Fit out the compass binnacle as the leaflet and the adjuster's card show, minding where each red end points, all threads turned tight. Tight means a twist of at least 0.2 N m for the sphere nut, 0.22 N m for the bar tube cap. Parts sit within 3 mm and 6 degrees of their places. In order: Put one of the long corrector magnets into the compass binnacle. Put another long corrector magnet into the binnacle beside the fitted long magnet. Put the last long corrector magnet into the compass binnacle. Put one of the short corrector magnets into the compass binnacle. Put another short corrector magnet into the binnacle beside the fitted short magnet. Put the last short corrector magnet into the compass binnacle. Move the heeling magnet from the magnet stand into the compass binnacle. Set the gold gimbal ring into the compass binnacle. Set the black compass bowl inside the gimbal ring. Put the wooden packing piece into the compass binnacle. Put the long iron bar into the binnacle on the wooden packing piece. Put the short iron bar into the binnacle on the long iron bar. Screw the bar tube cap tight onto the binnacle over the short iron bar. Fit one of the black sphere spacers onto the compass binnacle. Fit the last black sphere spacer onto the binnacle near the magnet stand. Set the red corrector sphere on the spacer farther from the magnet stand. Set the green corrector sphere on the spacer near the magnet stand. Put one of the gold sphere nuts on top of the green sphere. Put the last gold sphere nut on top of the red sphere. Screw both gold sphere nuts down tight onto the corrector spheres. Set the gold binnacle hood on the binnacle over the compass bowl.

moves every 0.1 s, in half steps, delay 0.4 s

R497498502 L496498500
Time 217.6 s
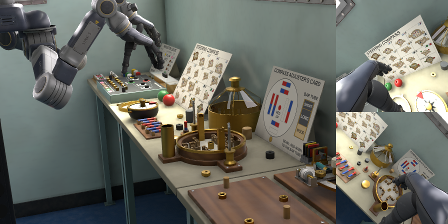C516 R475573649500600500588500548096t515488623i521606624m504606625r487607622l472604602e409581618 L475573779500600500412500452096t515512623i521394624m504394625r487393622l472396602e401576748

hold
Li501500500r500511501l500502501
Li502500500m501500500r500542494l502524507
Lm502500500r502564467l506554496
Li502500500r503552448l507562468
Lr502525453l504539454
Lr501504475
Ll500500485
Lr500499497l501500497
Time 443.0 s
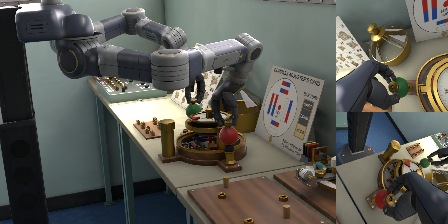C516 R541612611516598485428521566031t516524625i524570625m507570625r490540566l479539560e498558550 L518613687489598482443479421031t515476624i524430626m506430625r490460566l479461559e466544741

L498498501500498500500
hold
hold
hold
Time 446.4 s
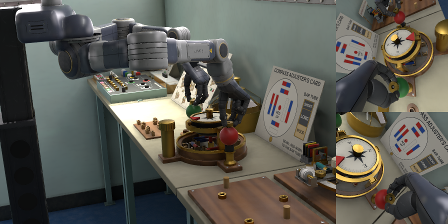C516 R541612611483598488581521555020t514530624i524565625m506565625r490541557l479541552e486543537 L518613687487598515435480573020t516471624i524436626m506436625r490459556l478459551e454554754

R497498495500608500500 L496498500502610499500e548498448
R495500496500610500500 L494500501502608499500
R495498496500608500500 L494498501503608501500e542486445
R496498498500606500500 L497498502504608500500
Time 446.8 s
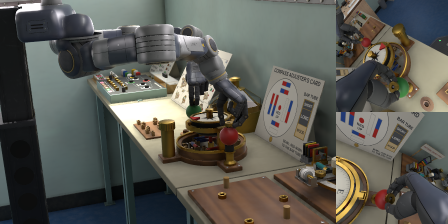C516 R541613611480598503597521484020t514530624i524565625m506565625r490542556l478541551e492541543 L518613687501598520503480598020t516471624i524436626m506436625r490457556l478458551e460559748

R495498499500576500500e523512535 L497498502503576498500t498484495
R496498498500532500500 L497498499502532499500
hold
L497498499
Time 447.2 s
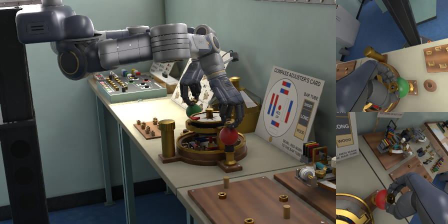C516 R541612611489598517554520418020t514530624i524565625m506565625r490542556l478541551e500543554 L518613687516598512574480565020t516471624i524436626m506436625r490457556l478458551e469559737

Rt502516495i498493498m500493498r500501500 Lt499486496i499508498m500506498
R497498499500498500500t501507498i499497499m500497499 Lt499494498i499504499m500503499
R497498499500496500500t500499500i500501500m500501500r500499500 L497498499503498501500t500501500i500499500m500499500
R497498499500486500500t500498500i500502500m500502500r500499500 L497498499502486499500t500502500i500498500m500498500
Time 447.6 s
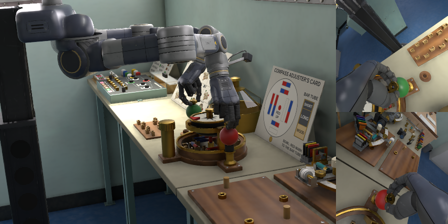C516 R541612611496598520523520405020t514530624i524565625m506565625r490542556l478541551e503544558 L518613687520598506591480536020t516470624i524436626m506436625r490457556l478458551e472557733

R497498499500470500500t500497500i500503500m500503500 L499498498502470499500t500503500i500497500m500497500
R498498501500442500500t500497500i500504500m500504500e485492474 L499498498500442500500t500503500i500496500m500496500
R501500502501412502500t500497500m500502500e475488461 L497500499500412500500t500503500m500498500e475510536
R499498503500396500500t500497500m500501500r500499502l500499502 L498500501500396500500i500497500m500499500r500501502l500501501
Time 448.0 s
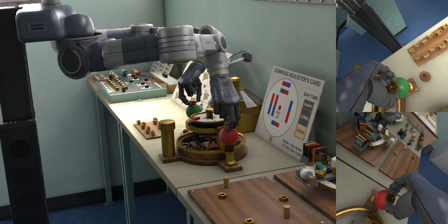C516 R541612611495598519524520405022t515529625i524565625m507566625r490543556l478541551e503544558 L518613687519598507591480537022t515472624i524435626m506435625r490457556l478458551e472557733

R498498504500394500500r500499506l501498505e463496450 L500498500500392500500r500504503l500500503e460506549
R498498504500392500500t500499500r500499506l500499504 L500498500500392500500i499500499m501499500r500501505l500501504
R499498503500392500500e461512453 L500498500498392501500r500501504l500501503e454492544
R498498504500396500500r500500502l500500502 L500500500498396501500r500498505l501502505
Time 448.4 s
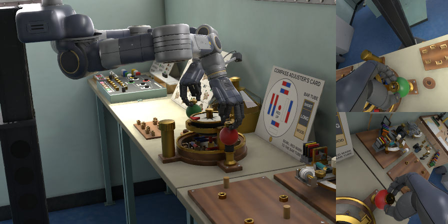C516 R541613611487598516562521424029t515525625i524569625m507570625r490542556l478541551e499543553 L518613686515598515567479571029t515475624i524431626m506431625r490457556l478458551e469559738

R497500502500400500500i499500500r500500502e471522466 L501500502500400500500r500501505l501502503
R497500502500402500500e485512486 L501498502500402500500r500501504l501501503e476466521
R497498502500404500500r500500502l500500502e489534486 L499498503498404501500r500501503l500500502
R497498502500406500500r500500502 L499498503498406501500
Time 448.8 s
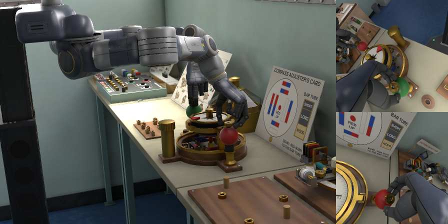C516 R541612611479598501598521494031t514523625i524570625m507570625r490541562l478540555e491543542 L518613687499598520493479598031t515476624i524430625m506430625r490459560l478459555e459559749

R496500500500406500500 L498500501500406500500
R496498500500404500500l501500501e519536517 L498500501500404500500
R496500500500402500500 L499498503500402500500e524480479
R496500500500398500500 L498498504500398500500
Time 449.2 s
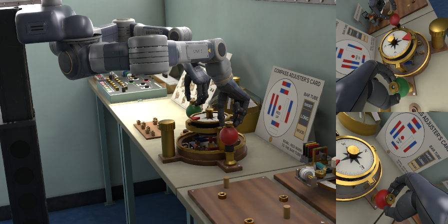C516 R541612611484598486576521562031t514523625i523570625m507570625r490541564l478540557e486548537 L518613687485598514428479567031t515476624i523430625m507430625r490460565l479461559e454552754

R496500500500394500500l500499501 L497500502498394501500e541486459
R493500500500392500500 L498500504498392501500
R495498499499392498500e540498553 L497498502500392500500e545498450
R495498499499392498500 L494498501500392500500
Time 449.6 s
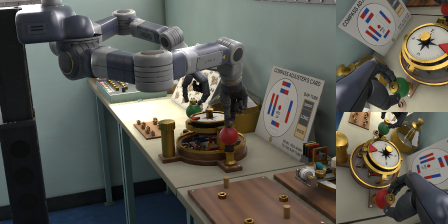C516 R541612611497598479515521597031t514523625i523570625m507570625r490541566l479540559e489557539 L518613687479598500402479502031t515476624i523430625m507430625r490460566l478461559e456545751

R496498498500392500500e538486556 L494498501500392500500e539510452
R497498499500396500500 L494500501499394503500
R497498499500430500500 L494500501501430502500
R498498501498472501500 L496500500500474500500
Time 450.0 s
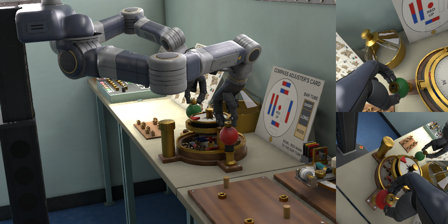C516 R541613611513598483440521577031t514523625i523570625m507570625r490541566l479539560e498559549 L518613687486598484431479431031t515476624i523430625m507430625r490460566l478461559e465543742

hold
hold
Rt501504500i500498500m500498500 Lt500498500i500501500m500503500
R497500499501504497500t501506500i500495500m500495500 L498500501500502500500t500496500i500504500m500505500
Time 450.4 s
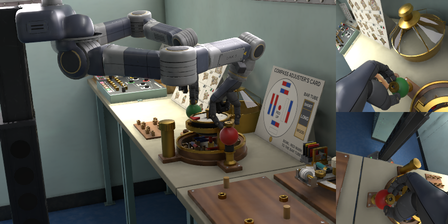C516 R541613611520598496404521520031t514523625i523570625m507570625r490541566l479539560e503557558 L518613687499598479493479403031t515476624i523430625m507430625r490460566l478461559e472546733

R497500499502506499500 L498500501500504500500m500505500
R498498501500508500500t500505500i500495500m500495500 L498498501500508500500t499496500i500504500m500505500e498492501
R497498502500520500500t500500499i500495500m499500500 L498498501500520500500t499501500i500504500m500501500e496490505
R497498502500538500500t500502499i500499499m500498499e492502486 L500498500500538500500i500504500
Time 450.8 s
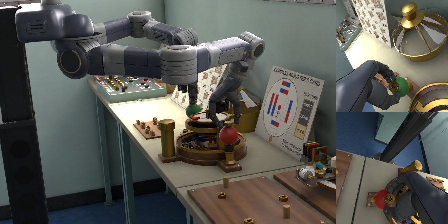C516 R541612611520598496404521517031t514523625i523570625m507570625r490541566l479539560e504557559 L518613687499598479495479402031t515476624i523430625m507430625r490460566l478461559e472546733

R499500503500566500500t501509498i500497499m500495498r500500499l500501499 L500498500499568498500t500496499i500501500m500503499
R499500503499592498500t502516496i499496498m500493497r500500497l501500497e477508460 L501500497499594498500t501489498i499503499m500506498r500500497l501500498e469490542
R499498503499606498500t502513497i499495499 L498500497499604498500
R499498503502608499500r500500497l501501497e463504450 L498498497500606500500t500489498i499504499m500506498r500500497l501500497e459494548
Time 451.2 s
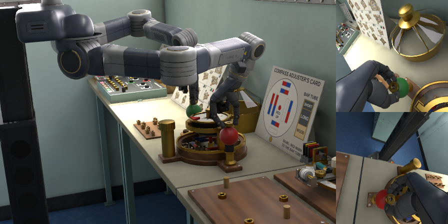C516 R541612611520598495405521523023t515528625i524565626m507566626r490541566l479539560e503558558 L518613687498598479490479403024t515473624i523434625m507434626r490460566l478461559e471545734

R501498502502608499500t502513496i499494498r500500497l501500497 L500498496500608500500t500490497i500505498r500500497
R501498502500606500500t501512497i499495499e463490457 L498500497501608497500t499488497i500507498m499507497r500500497l501500498e458514543
R502498499500602500500r500500497l500500498 L498500497499604498500t499490497i500505498r500500497l500500498
R502498499502600499500l500500498e471474471 L498498497500598500500t499488497i499506499r500500497l500500498e472526528
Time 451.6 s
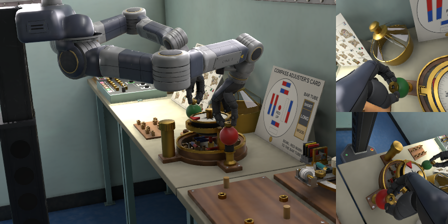C516 R541613611513598482440522577021t515529624i524565625m506566625r490541563l479539557e498559549 L518613687486598484431479430022t516472624i523435625m506435625r490460564l479461558e465543742

R502498499501598497500i499494498r499500497l500500498 L496498498499596498500t500487496i499506498m500508497l500500498
R501498497499594498500 L496498498499596498500t499488497i499505499m501507498r500499497l500499498e490536511
R501498497500594500500r500501498l500501499e498458501 L496498498499594498500t500487496i499506498m501508497l500499498
R501498497500594500500m500494498l500501499 L496498498501594497500t499490497i499504499m500506498l500499498
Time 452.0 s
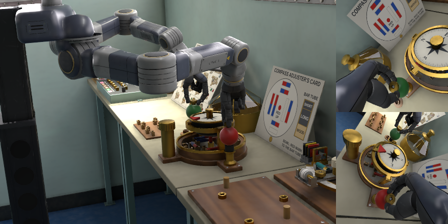C516 R541613611497598479514522597021t515529624i524565625m506566625r491540560l479539555e490557540 L518613687479598500402479502021t516471624i524435625m506435625r490460561l479461555e456545751

R498500497500596500500 L495500499502596499500r499499498
R498498497502600499500r499501499l500501499 L495500499502598499500l500499499
R498498497500602500500 L495500499500602500500r499499499e536520467
R497500495500604500500r499501499l500501499 L494498501500606500500r500498499
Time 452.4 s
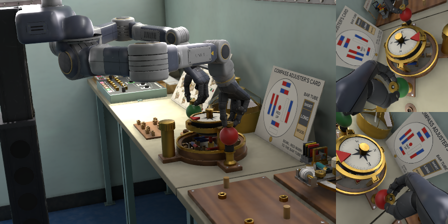C516 R541613611486598484569521569021t515529624i524565625m506566625r490540558l479539553e486549536 L518613687483598512422480559021t516471624i524435625m506435625r490459558l479460553e454552754

R497500495500608500500r500502499e543492553 L494498501501608497500t499488497i499505499m501506498
R495498496500610500500 L494500501501608497500
R495498496500608500500e540508555 L495500503502608499500e544490444
R495500496500608500500 L495500503502608499500
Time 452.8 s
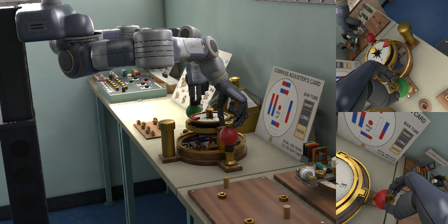C516 R541613611480598499598520505021t515530624i524565625m507566625r490541557l478541551e491544541 L518613687496598520482480596021t515471624i524435625m505436625r490458556l478459551e459559749

R494498497500598500500e530514547 L497498502502598499500t499487496m500507498e533484453
R495498499500558500500t501513496 L497498502502558499500
Rt501512497
Rt502513496 Li499506498
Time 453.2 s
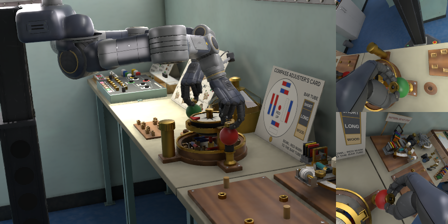C516 R541613611485598514571520432021t515529624i524565625m507565625r490543556l478541551e499543552 L518613687513598516558480579021t515472624i524435625m506436625r490457556l478459551e468559739

Rt502515495i498493498m499494498 Lt499485496i499507498
Rt501511497i499495499m500495499 Lt499489497i499505498m500505498
Rt500503500i500499500m500499500 L498500501500498500500t500497500i500501500m500502500
R497498499500492500500t499499500i500501500m500501500 L498500501500494500500t500501500i500499500m500499500
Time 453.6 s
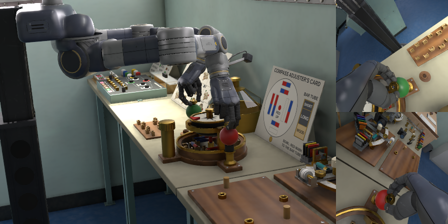C516 R541613611496598520523520405021t515529624i524564625m507565625r490543556l478541551e503545558 L518613687520598507591479536021t515471624i524435625m506436625r490457556l478459551e472557733

R497498499500478500500t499498500i500502500m500503500 L497500499500480500500t500502500i500497500m500498500
R498498501500460500500t499497500i500504500m500504500 L497500499500460500500t500503500i500496500m500496500
R499498503500430500500e481488472 L499500498500430500500t500503500e480506526
R499498503500402500500t500498500i500502500 L499498498500406500500t500502500
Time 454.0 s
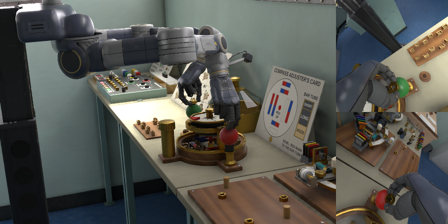C516 R541613611496598520523520405021t516528624i524565625m507565625r490543556l478541551e503545558 L518613687519598507591480536021t515472624i524435625m506436625r490457556l478459551e472557733

R499498503500392500500r500498504l500499503e465492449 L500498500500394500500e462510550
R498498504500392500500r500499503 L499498498500392500500m500499500r500501502l500501501
R498498504500392500500i500501500r500498507l501498506e462506451 L500498500500392500500r500504503l501503503e459500548
R499498505500394500500m500501500r500500504l500499504 L501498502500394500500r500501505l501502505
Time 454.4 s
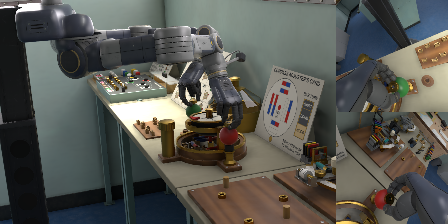C516 R541613611489598517552520417028t515525625i524568625m506569625r490543556l478541551e501544554 L518613687516598513575480563028t515475624i524431625m506432625r490457556l478459551e470559737

R499498503500398500500r500500504l500500502e466518462 L501500502500398500500r500501504e460480535
R497500502500400500500r500500502l500500502 L500500500498400501500r500499505
R497498502500402500500r500500502 L500498500498402501500r500501505l500500502e478462518
R497498502500406500500 L499498503500404500500
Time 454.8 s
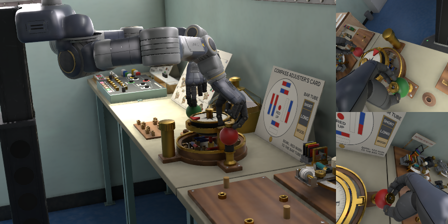C516 R541613611479598503596521482030t515524625i524569625m506569625r490542560l478540554e492543543 L518613687501598521505479598030t515476624i524431625m506431625r490458557l478460552e461560747

R497500502500406500500r500499501l501500502 L499500503500406500500r500500502l500500502
R496500500500406500500r500499501e514540512 L498500501500406500500r500500501
R496500500500404500500 L498498501500404500500l500500502
R496500500500400500500r500499501e529528529 L499498503498400501500
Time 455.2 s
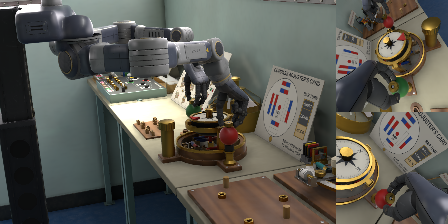C516 R541613611483598488582521554031t515524625i524570625m507570625r490541564l478539558e486549537 L518613687486598515436479574030t515476624i524431625m506430625r490459563l479461556e454554753

R496498500500396500500 L498498504498398501500
R496498500500394500500e542508547 L498498504500394500500
R494500501500392500500 L497500502500392500500
R495498499499392498500e542492554 L497500502500392500500
